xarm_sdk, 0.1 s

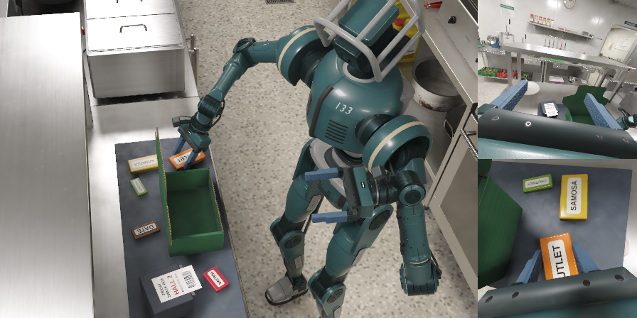R 418 -299 40, 49 4 -87, 8 -100 1, 57. L 378 288 477, 89 -45 -13, -45 -89 -3, 110. Base. Camera 989 914 1525, -37 -56 -74, -87 49 5
right.set_servo_cartesian([418.4, -299.2, 39.6, 179.7, -29.3, 4.8])
right.set_gripper_position(444)
left.set_servo_cartesian([378.1, 288.5, 477.5, -165.8, -82.1, -41.0])
left.set_gripper_position(850)
base.move(0.0, 0.0, 0.0)

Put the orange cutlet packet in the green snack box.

right.set_servo_cartesian([412.1, -299.9, 64.4, 179.6, -29.3, 4.8])
right.set_gripper_position(398)
left.set_servo_cartesian([377.9, 288.6, 477.6, -165.7, -82.2, -41.1])
base.move(0.0, 0.2, 0.0)
